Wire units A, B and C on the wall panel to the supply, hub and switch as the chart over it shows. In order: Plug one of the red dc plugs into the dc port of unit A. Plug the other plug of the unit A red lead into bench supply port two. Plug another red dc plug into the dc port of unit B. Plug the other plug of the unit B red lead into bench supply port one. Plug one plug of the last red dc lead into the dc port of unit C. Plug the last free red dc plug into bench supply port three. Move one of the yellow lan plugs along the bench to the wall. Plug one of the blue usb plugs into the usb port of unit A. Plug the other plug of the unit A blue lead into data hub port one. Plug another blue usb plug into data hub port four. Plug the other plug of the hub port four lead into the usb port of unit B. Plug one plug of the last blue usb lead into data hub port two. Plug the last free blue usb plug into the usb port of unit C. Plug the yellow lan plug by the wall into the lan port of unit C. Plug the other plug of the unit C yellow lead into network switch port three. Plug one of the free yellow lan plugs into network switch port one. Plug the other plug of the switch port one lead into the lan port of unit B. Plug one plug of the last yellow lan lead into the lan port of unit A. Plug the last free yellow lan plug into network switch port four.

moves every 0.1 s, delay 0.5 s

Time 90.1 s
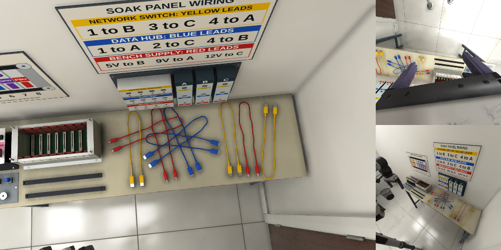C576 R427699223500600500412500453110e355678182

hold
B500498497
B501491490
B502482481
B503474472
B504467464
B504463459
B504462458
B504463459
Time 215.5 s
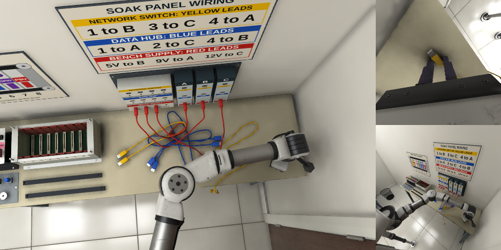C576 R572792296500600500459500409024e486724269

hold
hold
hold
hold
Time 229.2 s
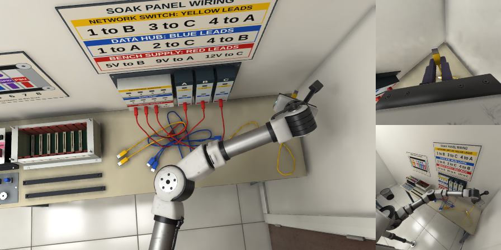C576 R576744335521583551592500462013e485723270

hold
hold
hold
hold
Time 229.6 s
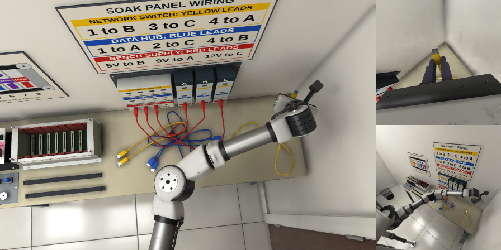C576 R576744335521583551592500462013e485723270

hold
hold
hold
hold
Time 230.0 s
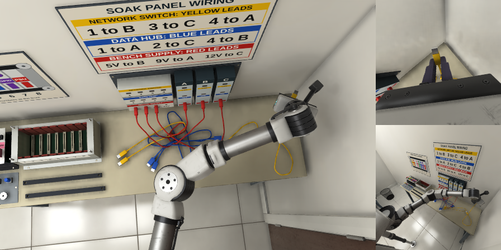C576 R576744335521583551592500462013e485723270

hold
hold
hold
hold
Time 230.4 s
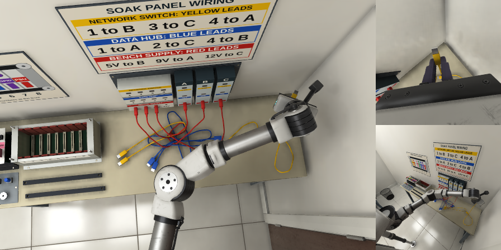C576 R576744335521583551592500462013e485723270

hold
hold
R500501500
R500509500499499501500
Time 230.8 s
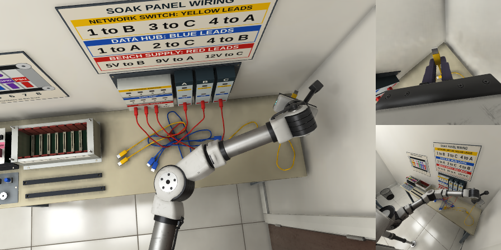C576 R576744335521583551592500462013e485723270

R500519500498498501500
R501533501496497501500
R500543502495496502500
R500550503494496503500
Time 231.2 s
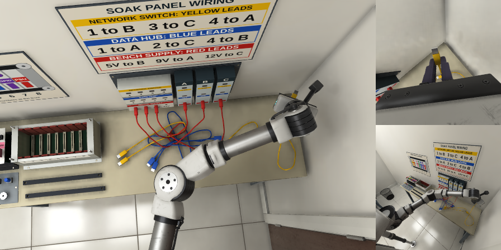C576 R576744335521583551592500462013e485723270

R500551503493496502500
R501551502493496502500
R500549502494496502500
R500543502495496502500
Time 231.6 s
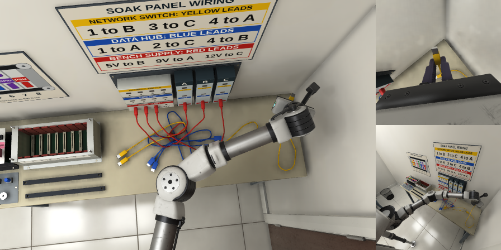C576 R577754335518586548594500465013e486726270

R499535502496497501500
R499526502496498501500
R499519502
R499513501498499500500
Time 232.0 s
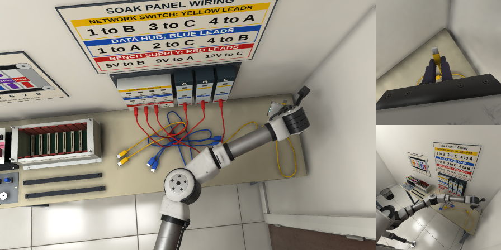C576 R577775336512591541596500470013e490734268

R500509500
R500504500
hold
R500500501
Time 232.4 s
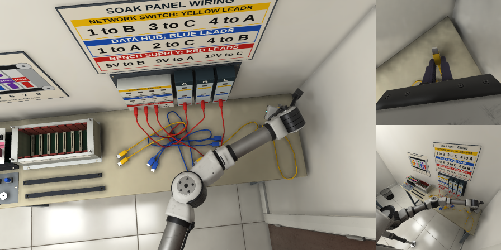C576 R576789337509593535597500474013e495740266

hold
hold
R500499500500500500513
hold
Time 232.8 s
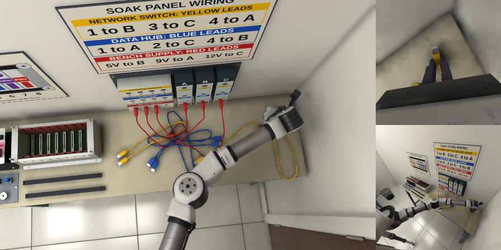C576 R576792337509593534597500475013e496741266

R500500500
hold
hold
hold
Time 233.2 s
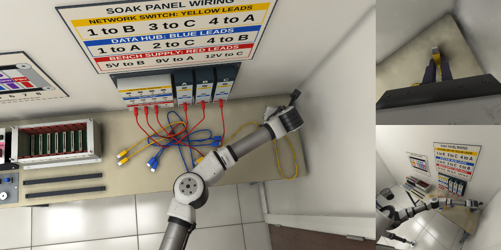C576 R576792338509593534597500475013e496741266

hold
hold
R500496500
R499490500
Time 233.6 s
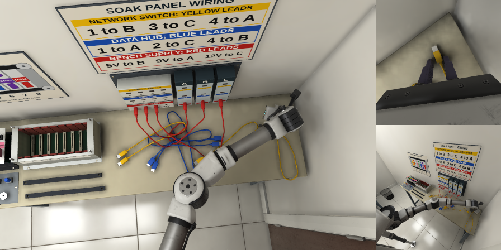C576 R576792338509594534597500475026e496741266

R496482498
R492477494498501501500
R481475486496503502500e478496507
R469475479494505502500
R458477474492506502500
R452478470490507503500
R448481468489508504500
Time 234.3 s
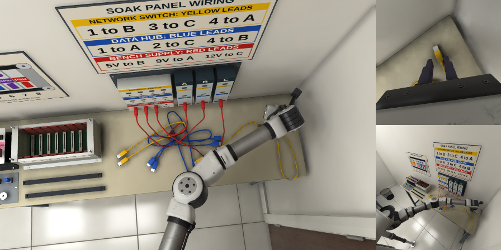C576 R576788337509593534597500475026e495739266

R447482468489508504500e452496501
R446484470489508504500e448480499
R444486471489509505500e448466497
R442490472489509506500
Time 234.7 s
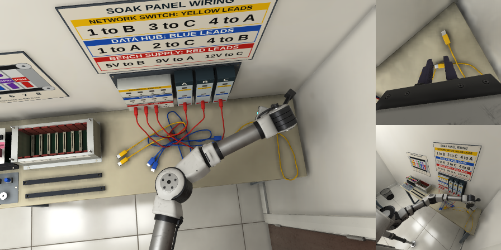C576 R564778330508596527595500469026e481738270

R441493473488509506500
R441497476488509506500
R439500479489509507500
R439504481489509507500
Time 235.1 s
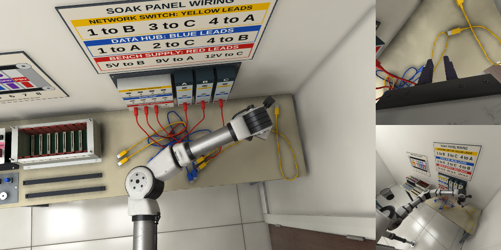C576 R543770317506599512591500458026e461735270

R438507483489509507500
R438511486489509508500
R438514489490509508500
R439516492491509508500
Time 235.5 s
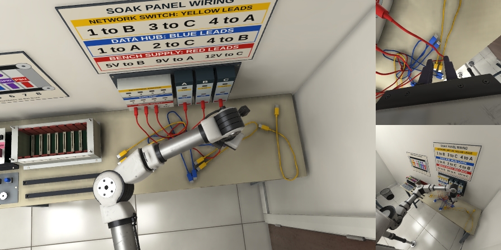C576 R518767306498600497585500447026e441729267

R442518494491508508500
R453519495493506507500
R465519497495505505500
R480516498
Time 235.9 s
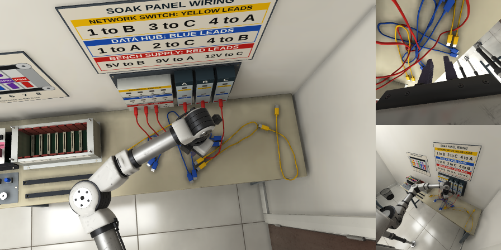C576 R493770299486598484577500436026e426730260

R491512499
R498507499
R500502500500500501500
hold
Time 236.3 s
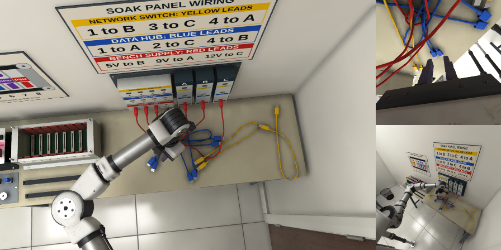C576 R470777297474593475569500428026e415730253

hold
R500500500
hold
hold
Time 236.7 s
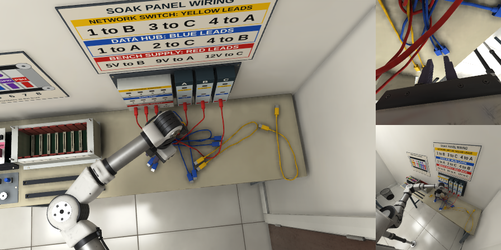C576 R464782296471592473567500426026e413732251

R496503495503498497489e487493492
R491507489506495494500e476487480
R485509484508493491500
R485511482509493491500
R488513486507494493500
R492515491505496495500
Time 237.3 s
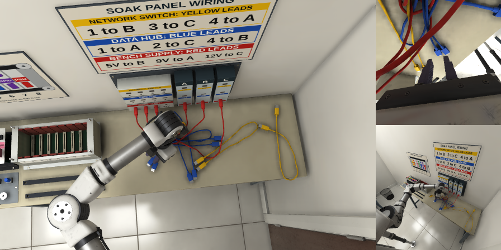C576 R464782296470592473568500426026e413732252

R497516496
R500515500
R503510503
R504505504
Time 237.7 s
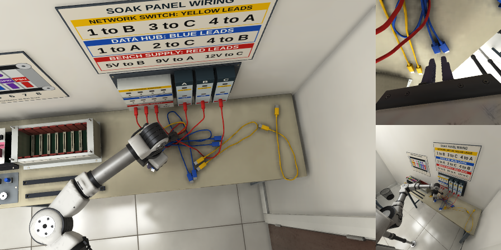C576 R459786290483597481573500432015e401730241

R503501503
hold
hold
hold
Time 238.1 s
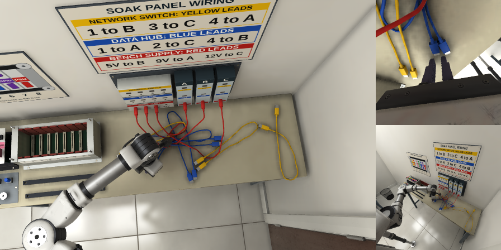C576 R457792288488598485576500435015e397735235

R500500500500500500540
R500500500500500500540
R500500500500500500540
R500500500500500500540
